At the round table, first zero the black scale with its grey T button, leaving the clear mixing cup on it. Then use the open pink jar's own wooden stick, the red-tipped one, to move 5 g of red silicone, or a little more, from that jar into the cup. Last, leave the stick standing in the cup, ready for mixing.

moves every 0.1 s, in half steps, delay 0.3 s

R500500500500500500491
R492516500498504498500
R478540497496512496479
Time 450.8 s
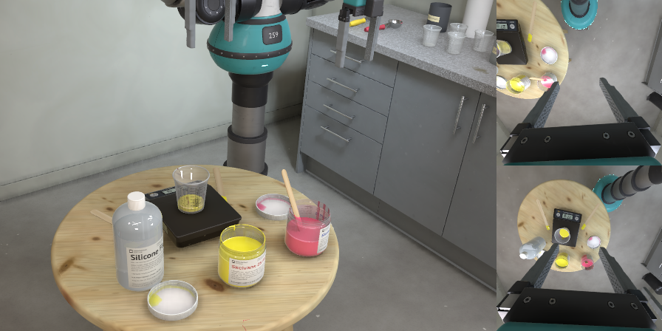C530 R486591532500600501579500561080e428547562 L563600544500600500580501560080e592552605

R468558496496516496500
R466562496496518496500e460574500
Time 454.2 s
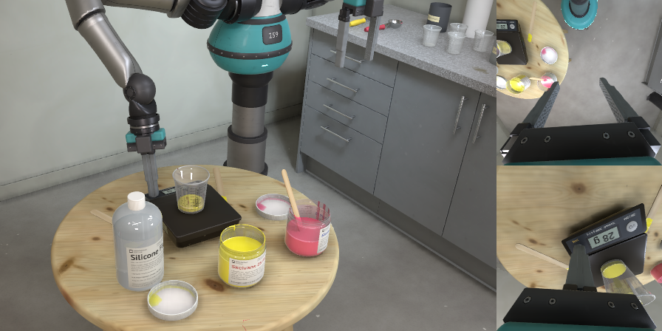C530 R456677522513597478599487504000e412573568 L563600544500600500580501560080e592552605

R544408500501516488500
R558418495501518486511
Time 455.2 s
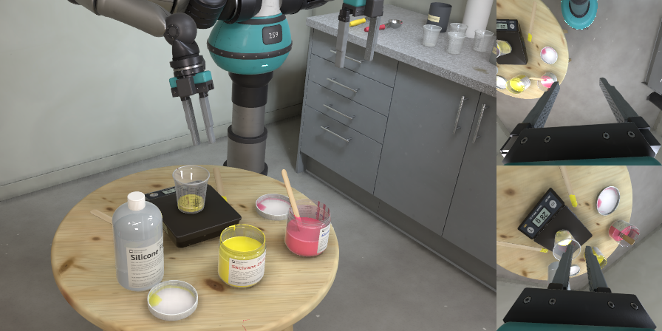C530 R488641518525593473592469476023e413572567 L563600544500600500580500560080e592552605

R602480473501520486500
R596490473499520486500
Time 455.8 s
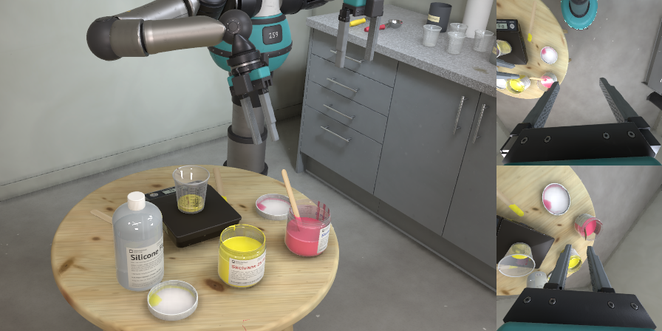C530 R520636510532589467579456457030e433593540 L563600544500600500580501560080e592552605

R500500500498500500500
hold
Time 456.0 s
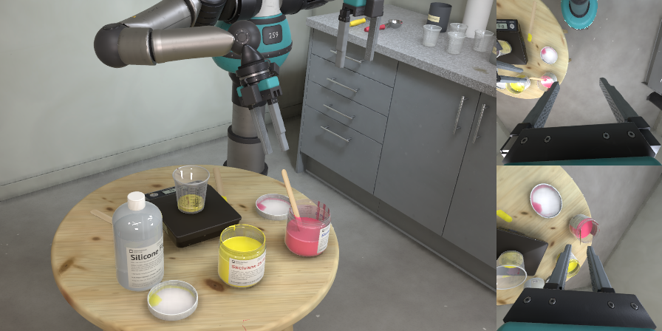C530 R523640508533588466576454454030e437596538 L563600544500600500580501560080e592552605

hold
R506516494500500500495
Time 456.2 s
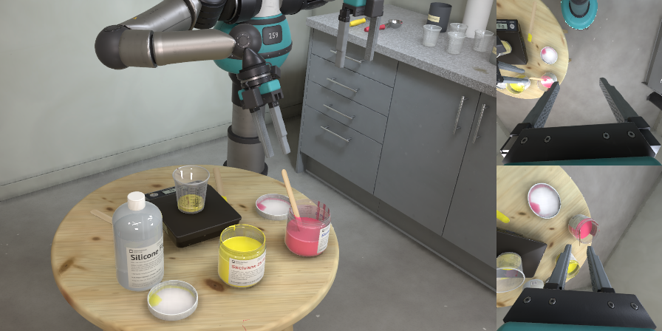C530 R524640507533588466576454454030e437597538 L563600544500600500580501560080e592552605

R513532487500498500490
R517540483
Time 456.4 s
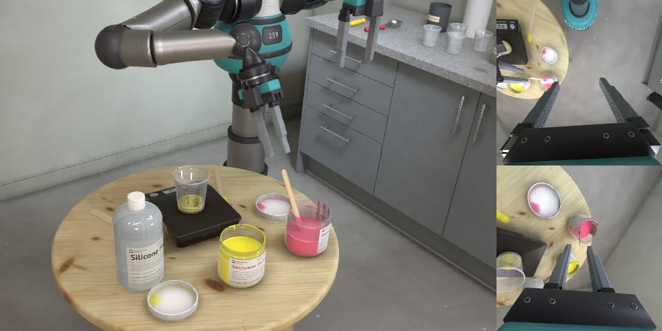C530 R524640508533588465576453454030e437597538 L563600545500600500580501560080e592552605

R519540481500498500496
R517540483
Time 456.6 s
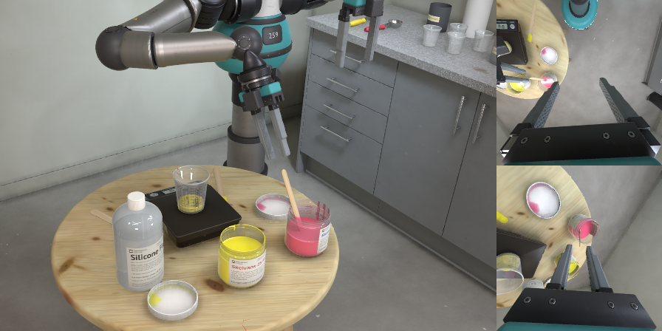C530 R525643507533588466576453454022e438597537 L563600545500600500580501560080e592552605

R515534485
R508520492
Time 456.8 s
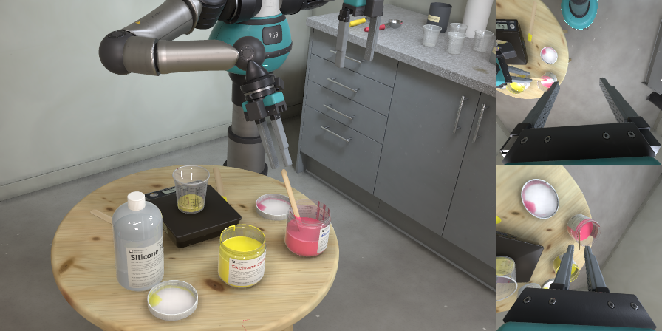C530 R527647505534588466576453455017e439599537 L563600544500600500580501560080e592552605

R502506498
hold
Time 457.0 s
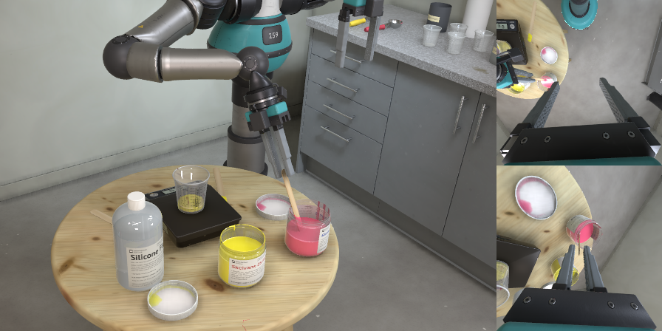C530 R528651503534588466576454455016e441602536 L563600544500600500580501560080e592552605

R500498500500498500484
hold
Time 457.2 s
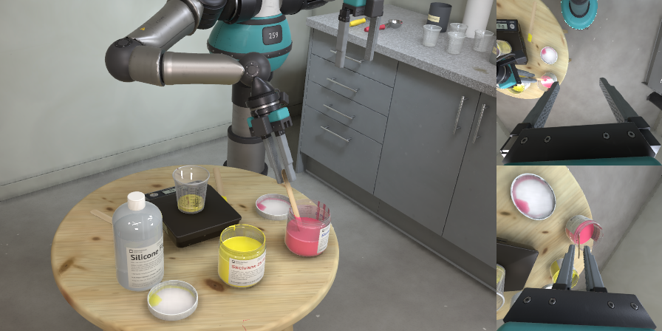C530 R529653502534588466576454455016e443603536 L563600544500600500580501560080e592552605

hold
hold
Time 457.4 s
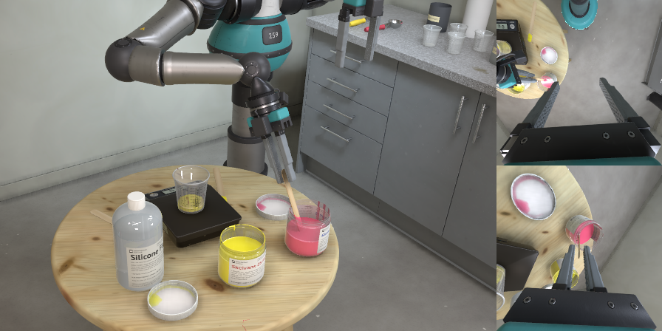C530 R529653502534588466577454455016e442603536 L563600545500600500580501560080e592552605

hold
hold
